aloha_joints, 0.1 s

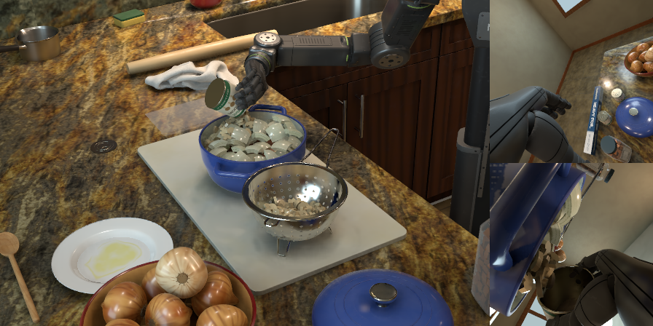R joints -35 11 76 96 118 -69 -158, 191 -600 171, 77 -59 -23, 63 77 12, 60, tips 15 5 105, 18 78 106, 3 77 105, -11 76 102, -23 73 92. L joints 161 2 -112 84 127 -77 70, 401 -80 600, 0 0 -100, -100 0 0, 81, tips 13 10 103, 18 -89 104, 3 -90 105, -11 -90 102, -24 -88 86. Torso joints 907. Camera 1559 -98 890, -81 -28 -52, -30 95 -5
[2.811, 0.042, -1.957, 1.464, 2.221, -1.341, 1.224, 1.00, 0.013, 0.010, 0.103, 0.018, -0.089, 0.104, 0.003, -0.090, 0.105, -0.011, -0.090, 0.102, -0.024, -0.088, 0.086, -0.616, 0.186, 1.320, 1.680, 2.052, -1.201, -2.760, 0.74, 0.015, 0.005, 0.105, 0.018, 0.078, 0.106, 0.003, 0.077, 0.105, -0.011, 0.076, 0.102, -0.023, 0.073, 0.092, 0.907]

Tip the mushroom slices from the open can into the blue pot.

[2.813, 0.044, -1.956, 1.465, 2.221, -1.342, 1.224, 1.00, 0.013, 0.010, 0.103, 0.018, -0.089, 0.104, 0.003, -0.090, 0.105, -0.011, -0.090, 0.102, -0.024, -0.088, 0.086, -0.614, 0.139, 1.340, 1.677, 2.108, -1.250, -2.864, 0.56, 0.015, 0.038, 0.099, 0.017, 0.062, 0.106, 0.003, 0.066, 0.104, -0.011, 0.072, 0.102, -0.023, 0.073, 0.092, 0.906]
